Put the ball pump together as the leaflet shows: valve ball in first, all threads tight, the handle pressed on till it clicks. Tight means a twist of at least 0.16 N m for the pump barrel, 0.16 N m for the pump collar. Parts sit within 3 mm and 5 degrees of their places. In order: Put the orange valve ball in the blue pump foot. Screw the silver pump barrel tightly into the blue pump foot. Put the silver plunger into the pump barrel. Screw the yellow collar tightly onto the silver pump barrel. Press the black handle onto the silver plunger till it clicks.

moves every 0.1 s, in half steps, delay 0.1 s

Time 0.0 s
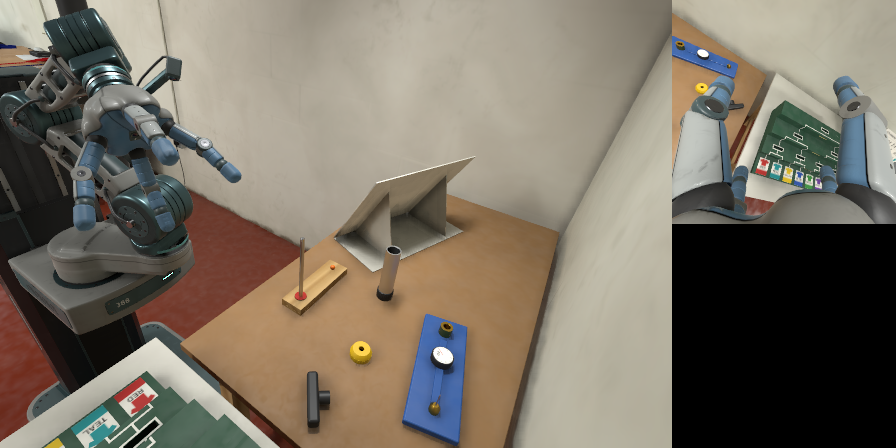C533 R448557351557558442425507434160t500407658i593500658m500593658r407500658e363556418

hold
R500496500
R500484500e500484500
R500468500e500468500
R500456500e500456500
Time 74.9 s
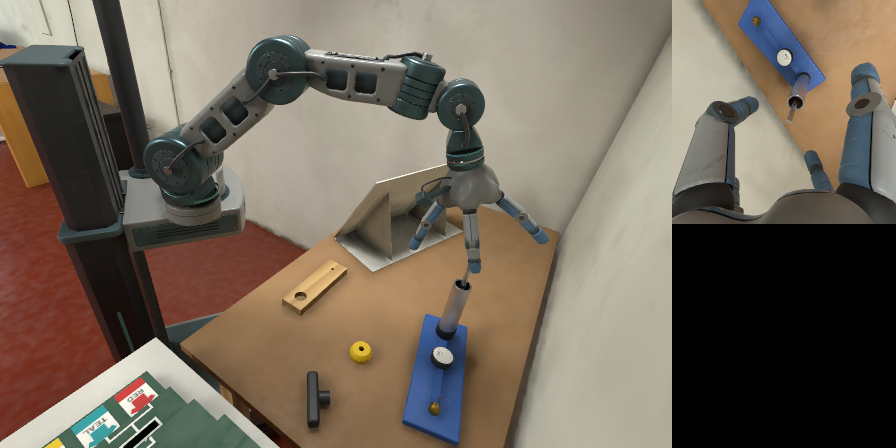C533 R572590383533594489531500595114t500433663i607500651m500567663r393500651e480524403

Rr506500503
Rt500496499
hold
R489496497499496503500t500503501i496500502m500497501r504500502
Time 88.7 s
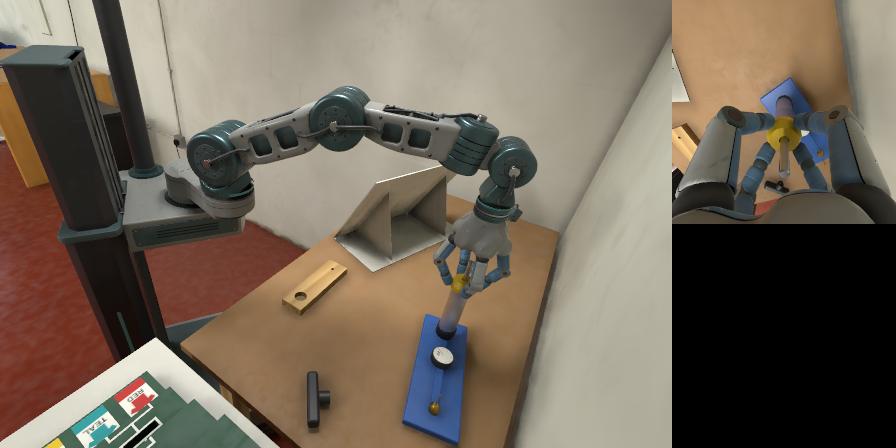C533 R575614383500600500471500404041t500470657i530500656m500530657r470500657e506542403

R502502499500614500500i489498496m499489496r513498495
R500500500500610500500i490498496m499489496r513498495e499492503
R499500498500576500500i490498496m499489496r513498495
R499502498500532500500i489498496m499489496r513498495
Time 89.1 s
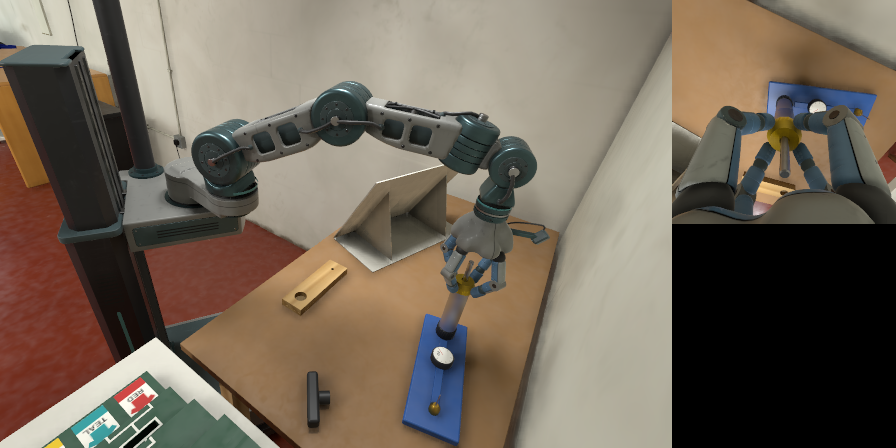C533 R575614383500600500410500457041t500470657i530500656m500531657r470500657e506540404

Ri490498497m499489496r513498495
Ri490498497m499489496r513498495
Rt500506498i491498497m499490497r511498496
Rt500503500i496499499m499496499r505499499
Rt500499500i501500500m500501500r499500500
Rt500497500i503500500m500503500r497500500
R500502500498496501500t500495500i505500500m500505500r496500500
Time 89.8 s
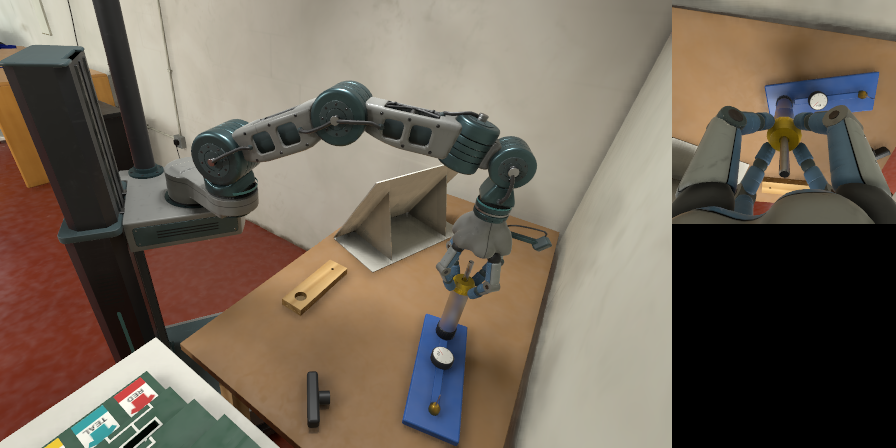C533 R575614383500600500404500470043t500469658i531500657m500531657r469500657e506540404

R500502500498462501500t500496500r496500500
R501502502500418500500i501500500
R500502500500392500500t500498500i501500500r498500500e496512493
R500502500500386500500m500501500r498500500
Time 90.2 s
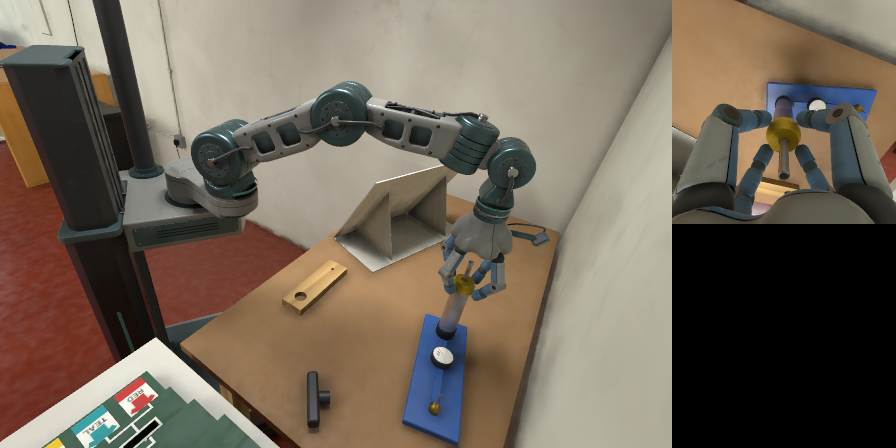C533 R575615383500600500417500445052t500465657i535500657m500536657r465500657e506540404

R498500501500384500500i502500501
R499500503500384500500
R501500502500386500500e496512495
R500500500500386500500
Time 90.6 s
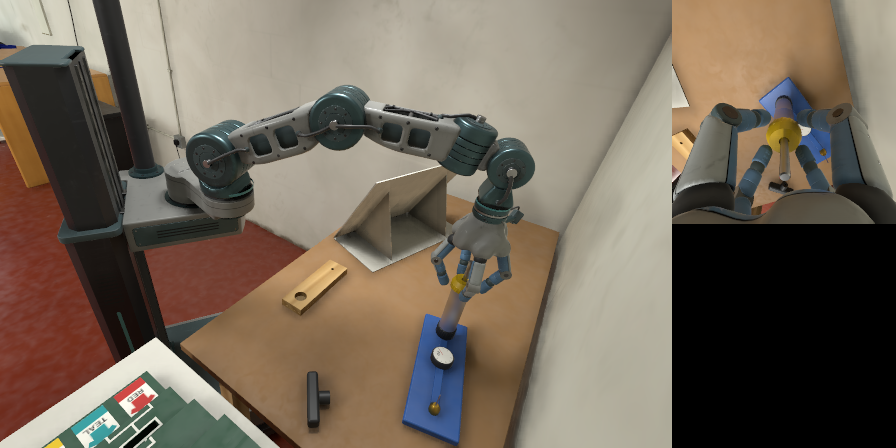C533 R574615383500600500486500401054t500463658i537500657m500537657r463500658e505542403

R500500500501386502500
R500498500501386502500e501510497
R501500502500386500500
R500502500500386500500e497512497
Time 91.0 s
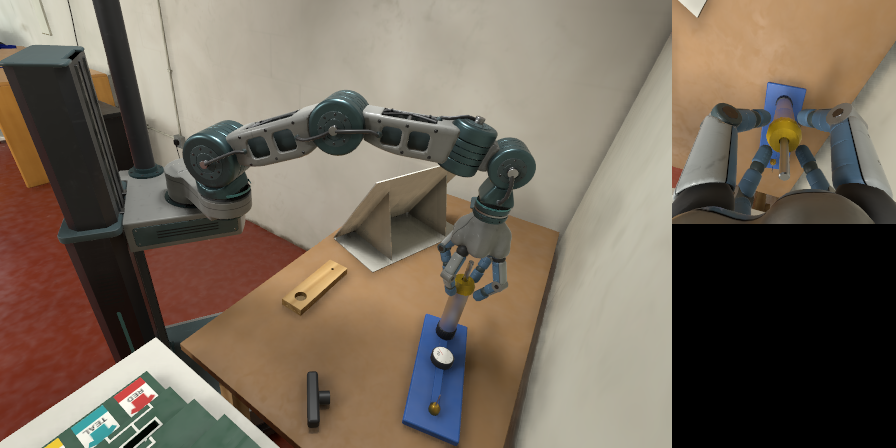C533 R575615383500600500565500424054t500463658i537500658m500537657r463500658e505544402

R500500500500386500500
R500500500500386500500
R500498500500386500500e499510496
R500500500500386500500
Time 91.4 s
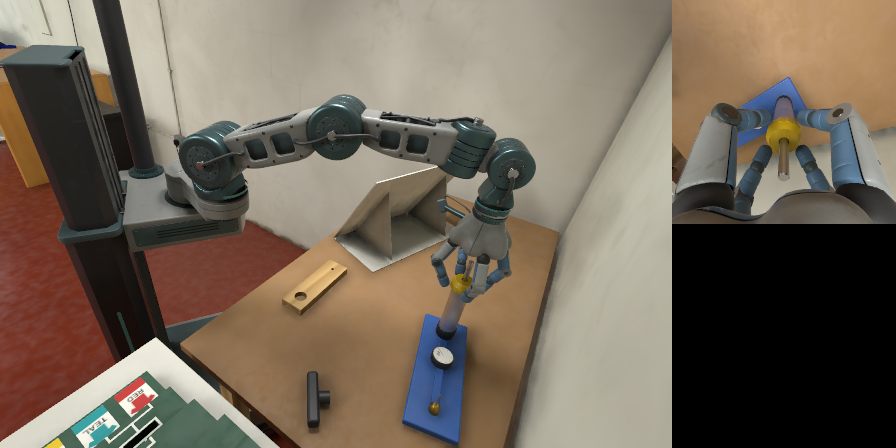C533 R575615383500600500600500497054t500463658i537500658m500537657r463500658e505545401

R500502500500386500500
R500500500500386500500
R498498501498386501500
R500500500498386501500e499512503
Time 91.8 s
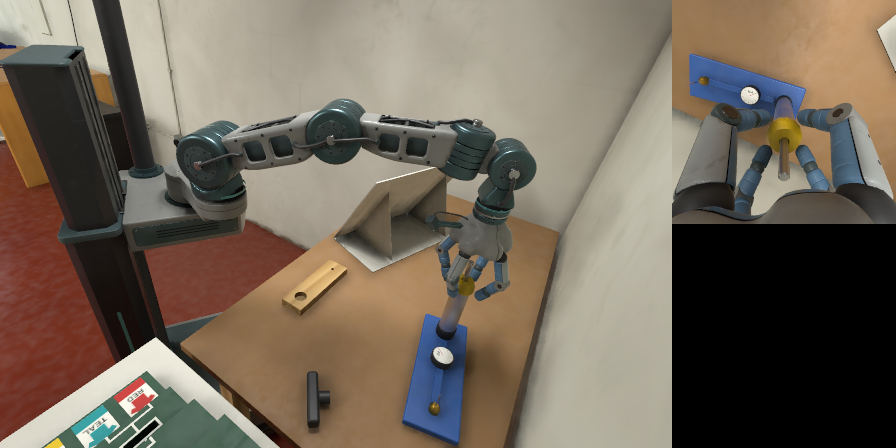C533 R575615383500600500568499573054t500463658i537500658m500537657r463500658e504547401

R501500502500384500500
R500500500500386500500
R500500500500386500500e502510499
R501500502500386500500t500504500i496500500m500497500r504500500
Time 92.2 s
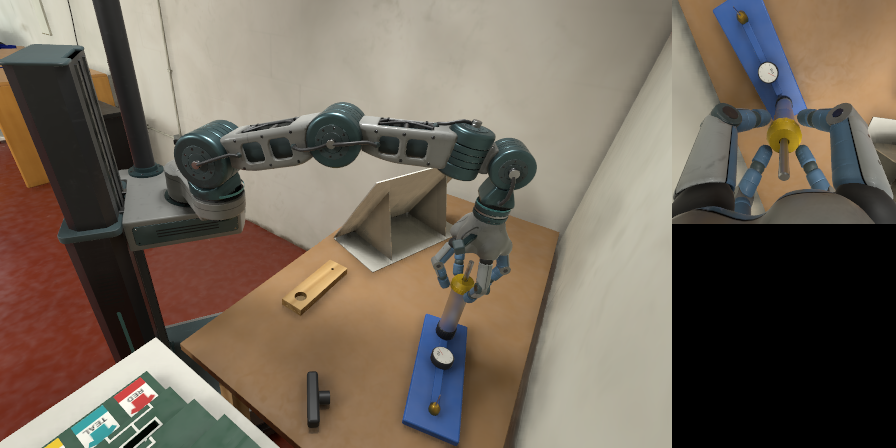C533 R574615383500600500481500598054t500463658i537500658m500537657r463500658e504549400

R500500500500386500500t500505500i495500500m500495500r505500500
R500498500500388500500t500505500i494500500r505500500
R500500500500424500500t500505500i494500500m500495500r505500500
R501500502500468500500t500502500i495500500m500495500r505500500
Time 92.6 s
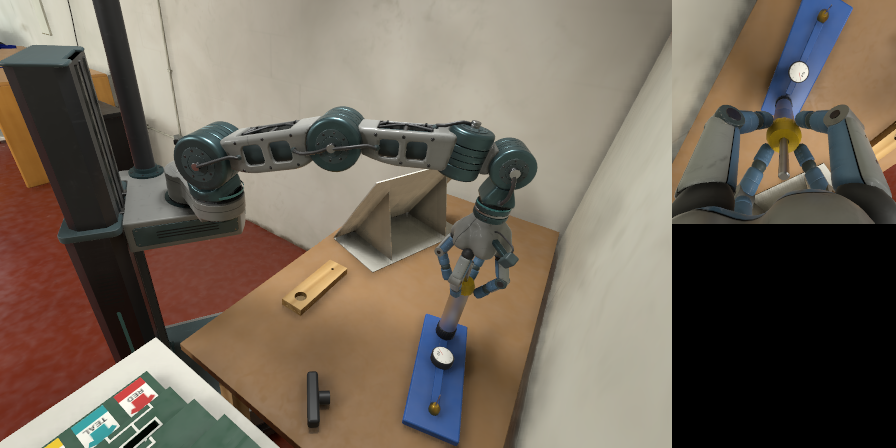C533 R574615383500600500420500560046t500468658i533500658m500533657r467500658e505551400

Rt500499500i499500500m500498500r501500500
Rt500504499i494500498m500496498r505500498
Rt500508497i490500496m500491496r510500496
R500500500500504500500t500510496i486500494m500488495r513500495
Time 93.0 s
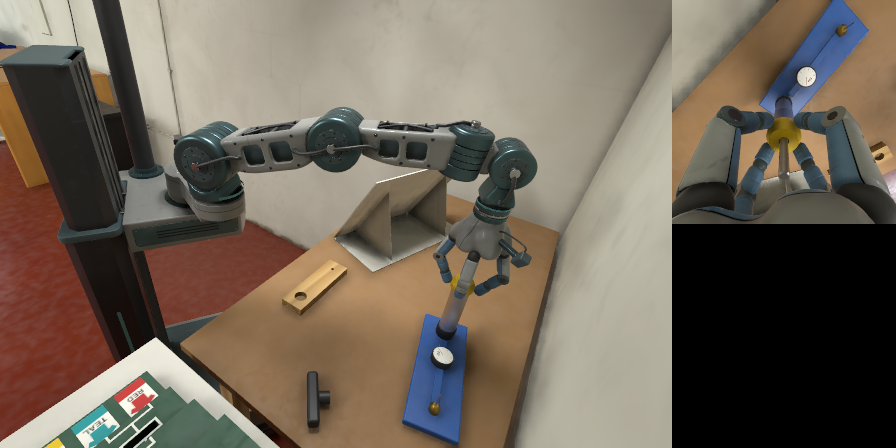C533 R574615383500600500412499548042t500469658i531500658m500531657r469500658e505551400

R500500500500538500500
R500500500500582500500t500508497e497500499
R500500500500606500500
R500500500500612500500e498494501
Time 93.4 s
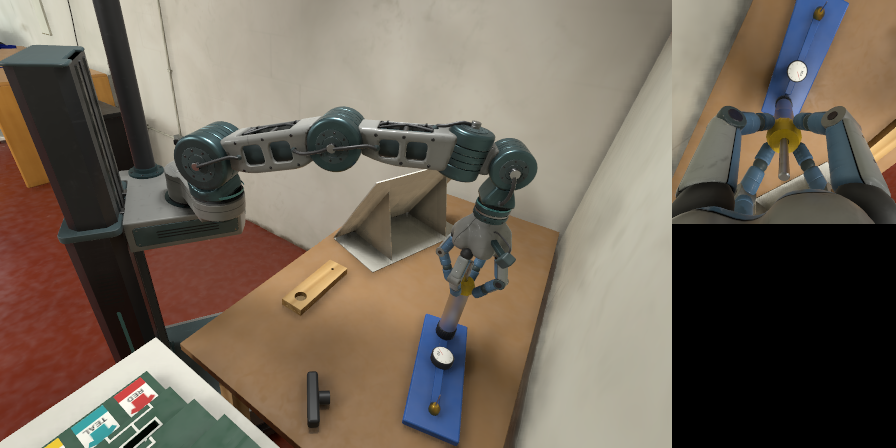C533 R574615383500600500437500578041t500470657i530500657m500530657r469500657e505550400

R500500500498614501500
R500500500498614501500
R500500500500612500500e497498499
R500500500500612500500
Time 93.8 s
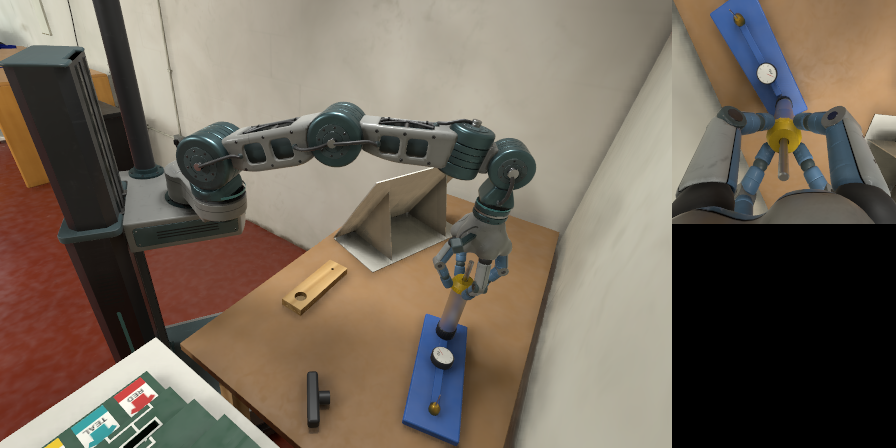C533 R574615383500600500515500599041t500470657i530500657m500530657r470500657e505549401

R500500500500612500500
R500500500500614500500
R500500500500614500500e498498501
R500500500500612500500
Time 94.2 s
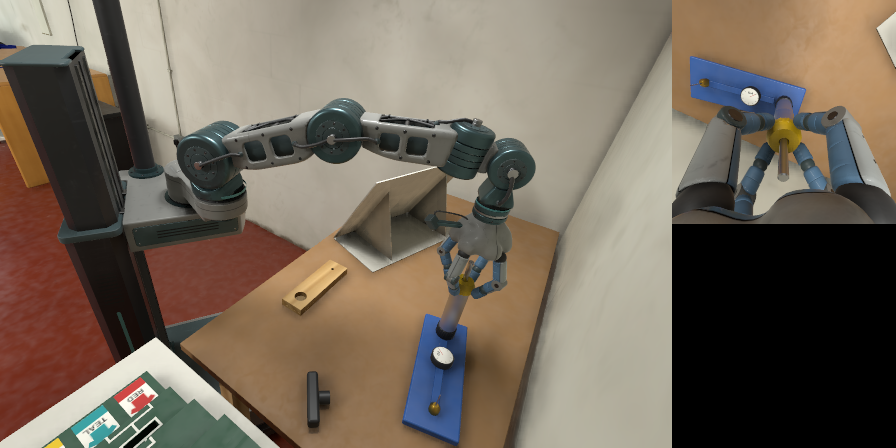C533 R574615383500600500583500555041t500470657i530500657m500530657r469500657e505547401

R500500500500612500500
R500500500500612500500
R500500500500612500500e501494502
R500500500500612500500
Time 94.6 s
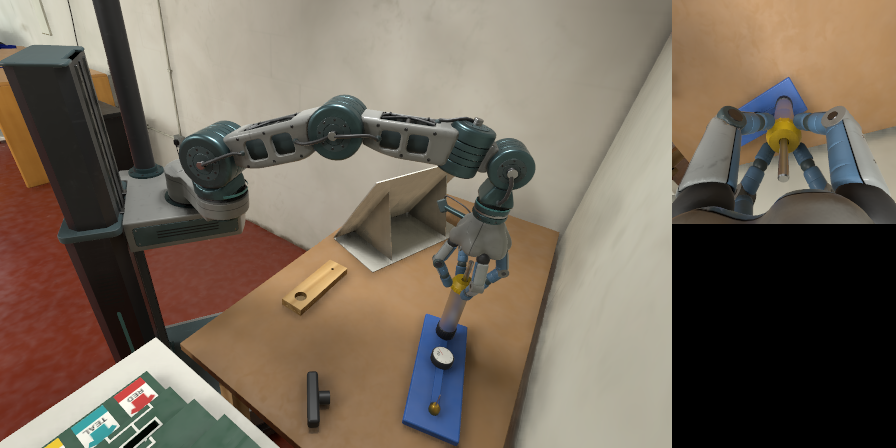C533 R574615383500600500597500476041t500470657i530500657m500530657r469500657e505546402

R500500500500614500500
R500500500500614500500
R500500500500612500500e500498500
R500500500500612500500
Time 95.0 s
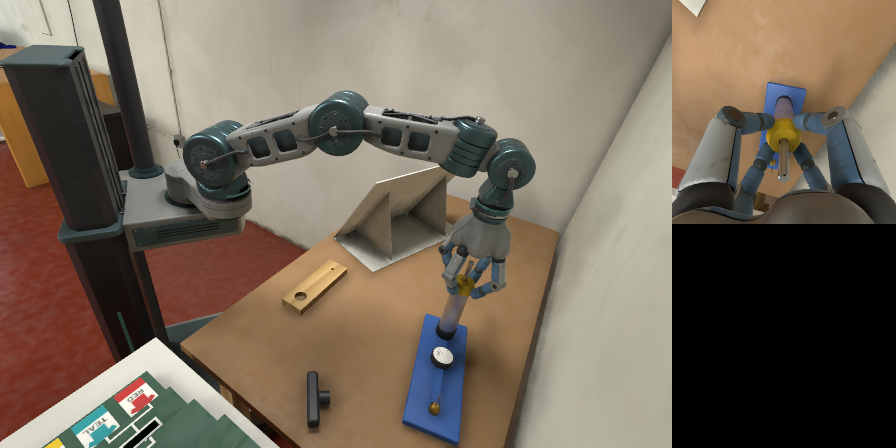C533 R575615383499600500548500412041t500470657i530500657m500530657r469500657e505544402

R500500500499612498500
R500500500499612498500
R500500500500612500500
R500500500502614499500e499496498
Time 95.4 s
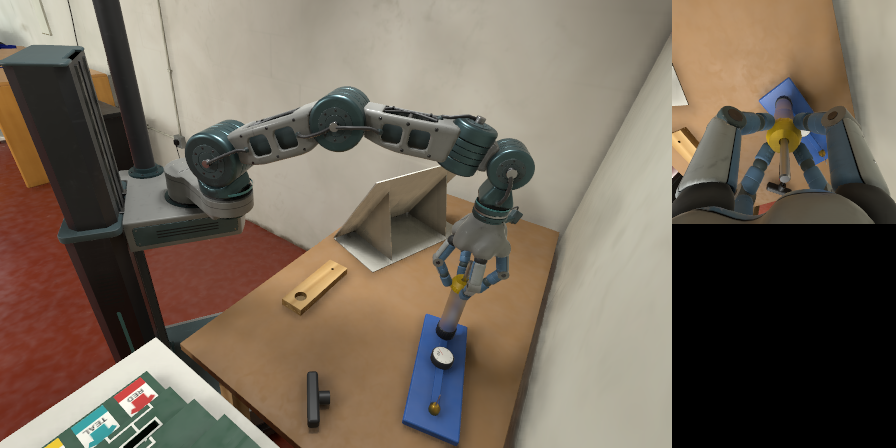C533 R575615383500600500468500405041t500470657i530500657m500530657r469500657e505542403

R500500500500614500500
R498500501500612500500
R500500500500612500500
R500500500500610500500e499494503
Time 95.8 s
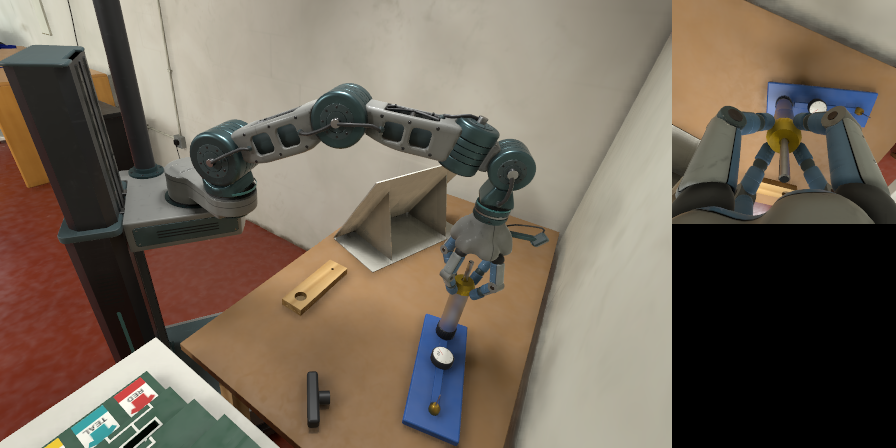C533 R575615383500600500409500459041t500470657i530500657m500530657r470500657e506541404

R500500500500576500500
R500500500500532500500
hold
hold
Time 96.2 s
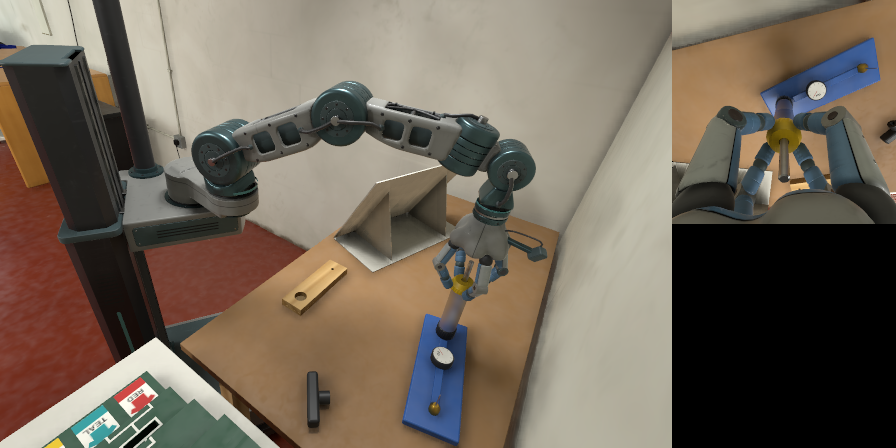C533 R575615383500600500400500503041t500470657i530500657m500530657r469500657e506540404

Rt500506498i489500496m500490497r511500496
Rt500503499i495500498m500496498r505500498
Rt500499500i501500500m500501500r499500500
R500500500500492500500t500497500i503500500m500503500r497500500
R500500500500454500500t500495500i504500500m500504500r495500500
R500500500500412500500t500494500i506500500m500506500r495500500
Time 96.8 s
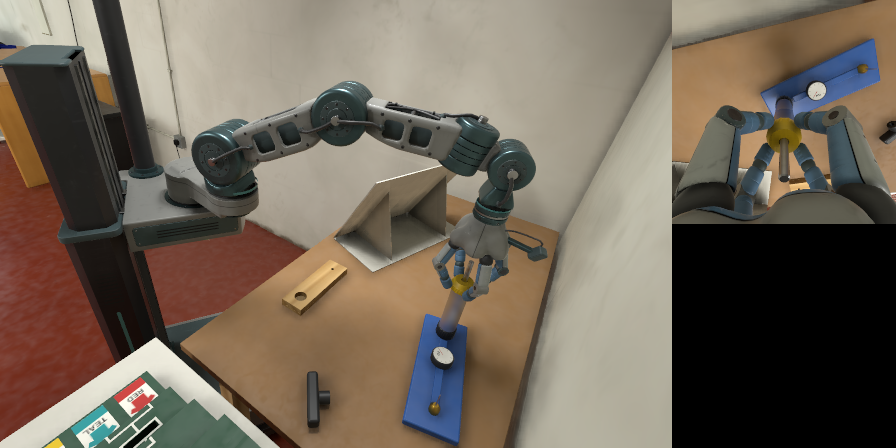C533 R575615383500600500400500501045t500468657i532500658m500532657r468500658e506540404

R498500501500390500500t500496500i504500500m500504500e494508496
R498498501500386500500
R500498500500388500500
R502500499499388498500e496510493
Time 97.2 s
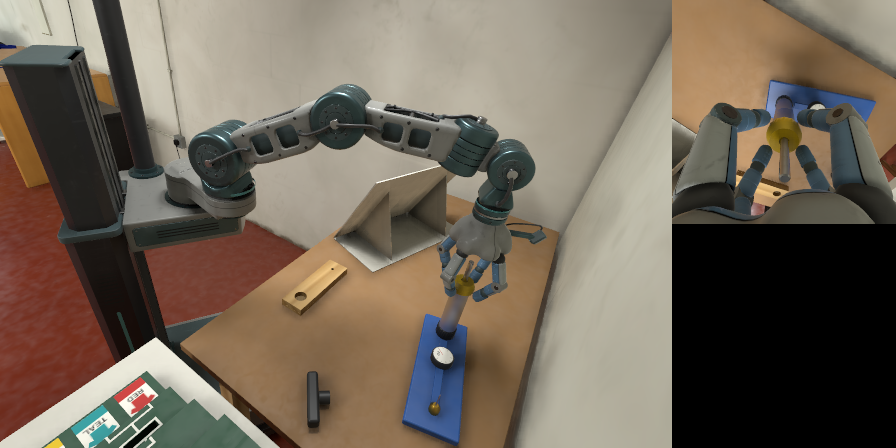C533 R574615383499600500425500434055t500463657i537500658m500537657r463500658e506541403

R500500500500388500500
R497500499500388500500
R501500502500386500500
R501500502500388500500e499510496
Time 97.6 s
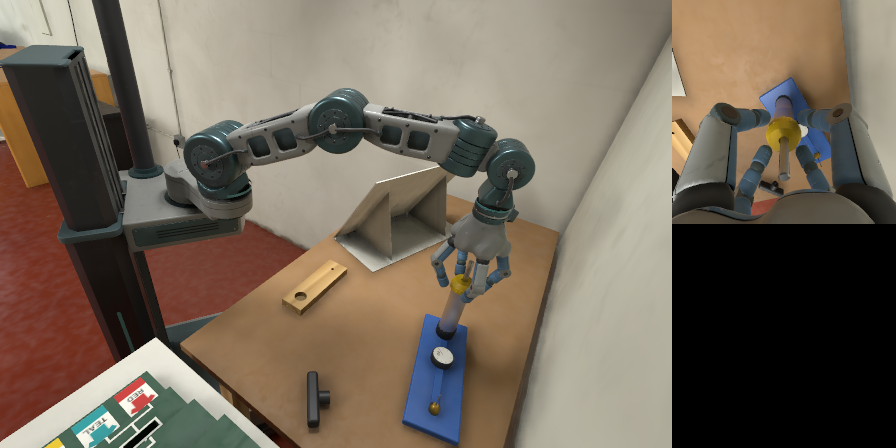C533 R574615383500600500497500400055t500463657i537500658m500537657r463500658e505543402

R500500500500388500500
R500500500500388500500
R500500500500388500500e498514494
R500500500500388500500
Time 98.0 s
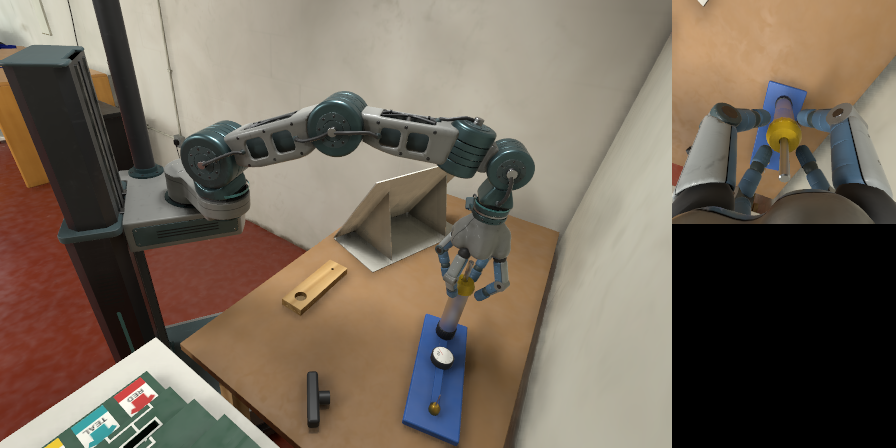C533 R574615383500600500572500431055t500463657i537500658m500537657r463500658e505544402

R499500498500388500500
R501500502500386500500
R501500502498388501500
R500500500498388501500e503514501
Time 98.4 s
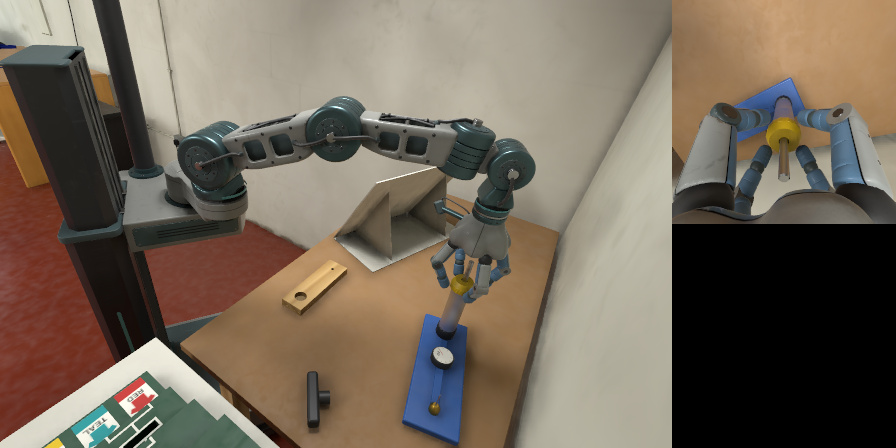C533 R575615384500600500599500517055t500463657i537500658m500537657r463500658e504546401

R500500500500388500500
R500500500500388500500
R500500500500388500500
R498500501498388501500
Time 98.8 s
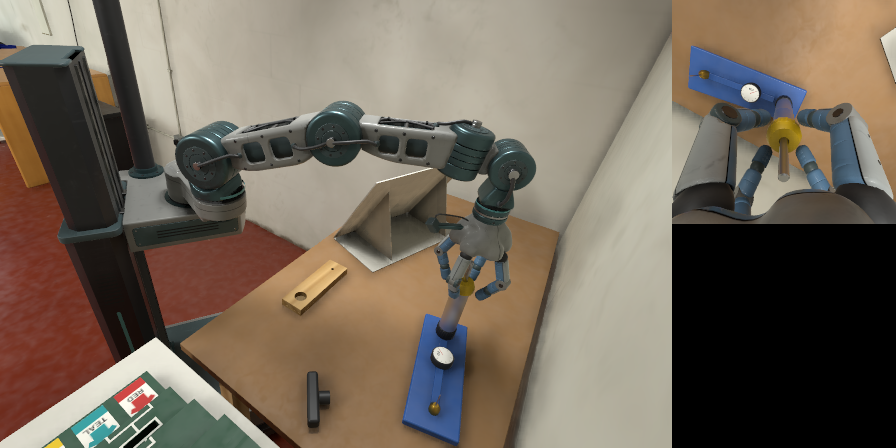C533 R575615383500600500563500578055t500463657i537500658m500537657r463500658e504548400

R500500500498388501500e499510503
R500500500500386500500
R500500500500386500500
R500500500500388500500t500504500i495500500m500496500r505500500e500510500
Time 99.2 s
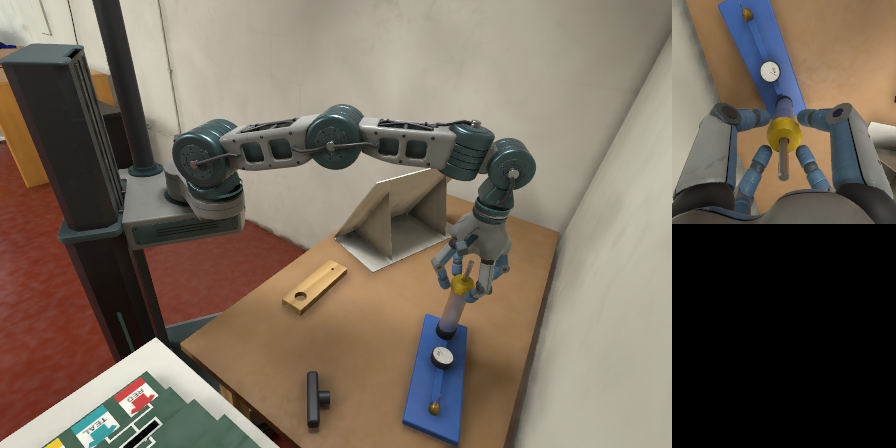C533 R575615383500600500485500599055t500463657i537500658m500537657r463500658e504549400

R501498502500388500500
R500500500500396500500t500504500i495500500m500496500r505500500
R500498500500434500500t500504500i495500500m500496500r505500500
R500500500500476500500t500504500i495500500m500496500r505500500
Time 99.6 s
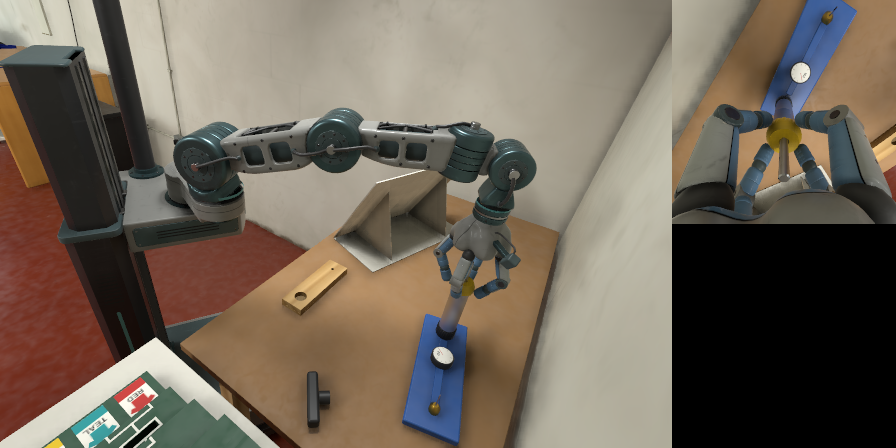C533 R574615383500600500415500552047t500467657i532500658m500533657r468500658e505551400

Rt500502500i499500500m500496500r501500500
Ri498500499m500499500r503500499
Rt500504498i493500497m500495498r508500497
R500500500500508500500t500507497i488500495m500490496r513500495
R500500500500546500500t500508497i486500495m500488495r514500495e497502499
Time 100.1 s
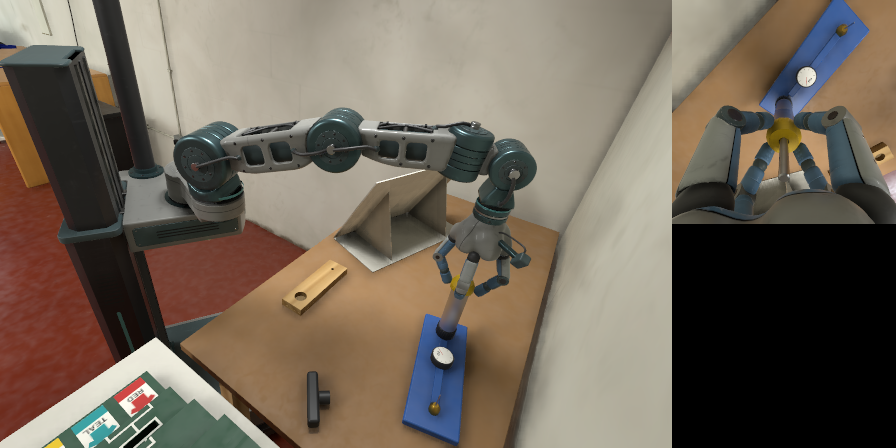C533 R574615383500600500413500548043t500469657i531500658m500531657r469500658e505551400

R500500500500588500500
R500500500500608500500e500496500
R500498500500612500500m500489496
R500498500500614500500e498494501
